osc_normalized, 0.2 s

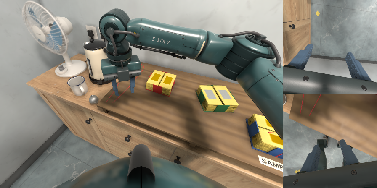R 421 61 991, 1 0 -100, 26 -97 0, 45. L 248 398 1042, -1 0 -100, -87 50 0, 76. Base. Head 0 45. Camera 111 0 1283, 71 0 -71, 0 -100 0

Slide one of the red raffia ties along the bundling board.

[0.044, 0.038, -0.013, 0.000, 0.000, -0.125, 0.18, 0.000, 0.000, 0.000, 0.000, 0.000, 0.000, -0.39, 0.000, 0.000, 0.000, 0.000, 0.000]
